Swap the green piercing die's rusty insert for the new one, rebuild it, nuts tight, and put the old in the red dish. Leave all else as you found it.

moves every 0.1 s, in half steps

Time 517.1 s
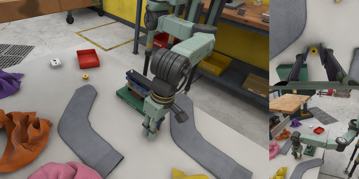C541 R522612334500600500428500430035e569564411

R500470500
R501442502
R498422507
R494408519500498500521
R488400534
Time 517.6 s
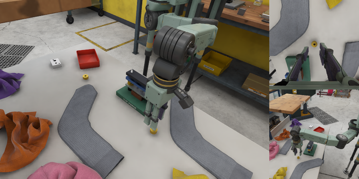C541 R522596336500600500428500430037e567556411

R485404549
R481412563
R478434577502498499500
R470452592
R469478601502498499500e543494526
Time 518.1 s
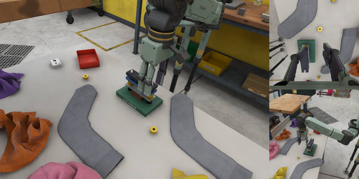C541 R516577353500600499429500429056e573546417

R470500603502498499500e544502525
R475518587503496501500e536508518
R479528564
R489526535503498501500
R494516515
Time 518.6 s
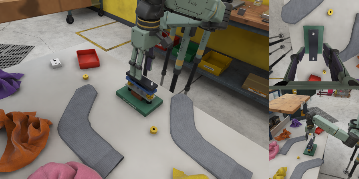C541 R511580372500600499431500428056e581547422

hold
hold
hold
R502518499500502500500
R503536501
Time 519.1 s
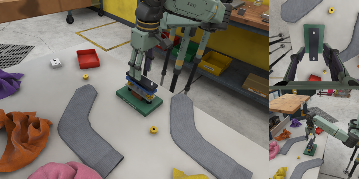C541 R510582373500600500431500428056e581548422

R503538501500502500500
R500528500e508500506
R500516500
hold
hold
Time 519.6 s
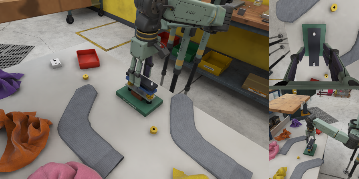C541 R511588373500600500430500429056e583549422

R500500500500500500467
hold
hold
hold
hold
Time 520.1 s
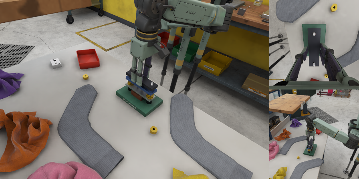C541 R511588373500600500430500429034e583549422

hold
hold
hold
hold
hold
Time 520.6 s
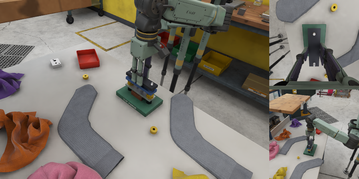C541 R511588373500600500430500429034e583549422

R500480500
R498460501
R491444505
R479440513
R452446533
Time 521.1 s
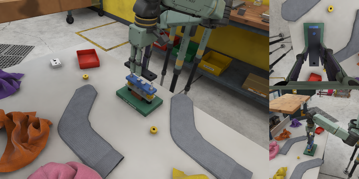C541 R508577375500600500430500429034e580544423

R428458548
R411476560
R407496563
R411522562
R414546559
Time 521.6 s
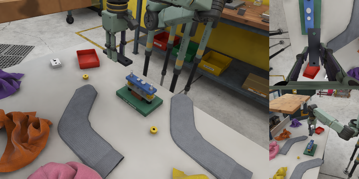C541 R485576390501600500430500429034e569538419

R428568548e466522474
R441586539
R457598529
R468604524
R478598516
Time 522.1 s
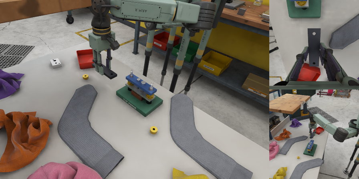C541 R473600399500600500430500429034e562545413

R488582508
R495560504
R498536501
R502514499
hold
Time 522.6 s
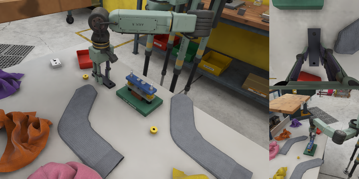C541 R472612400500600500430500429034e561551411

hold
R500502500
hold
R500500500
R500500500500500500512
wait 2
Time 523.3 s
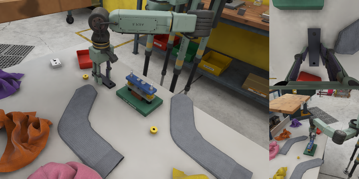C541 R472612400500600500430500429045e561551411

hold
R500496500
R500478500
R502456499
R510428492e506476511
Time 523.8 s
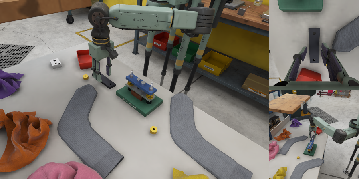C541 R472606400500600500430500429046e561549412

R522410484500500500510
R539404472
R554410465
R567422456
R578434448
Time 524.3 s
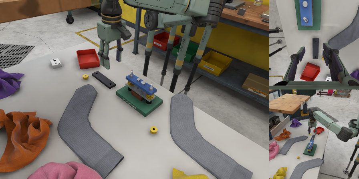C541 R485583391500600500430500429056e568541417

R586456441
R589474438
R593496437e543518515
R586510441e540524512
R569524453
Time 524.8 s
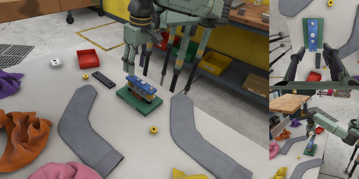C541 R507580376499600500430500429056e579544422

R545530470
R521522487
hold
hold
R498500501
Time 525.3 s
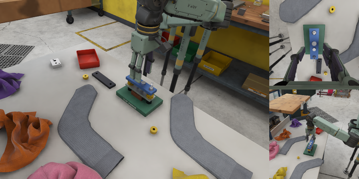C541 R511583373500600500430500429056e582546423

hold
hold
R498516501
R498534501
R500550500
R500554500
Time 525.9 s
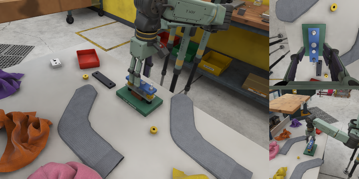C541 R511589373500600500430500429056e583549422

R501554502
R500548500
R500538500
R500526500
R500514500
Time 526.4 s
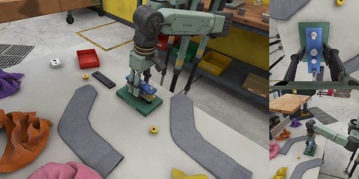C541 R510600373500600500430500429056e585554422

R500504500
hold
R500498500500500500468
hold
R500500500
hold
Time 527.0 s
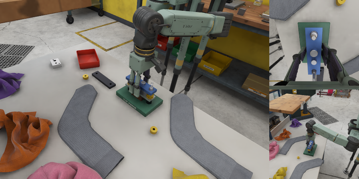C541 R510601373500600500430500429044e585554422

hold
hold
hold
hold
hold
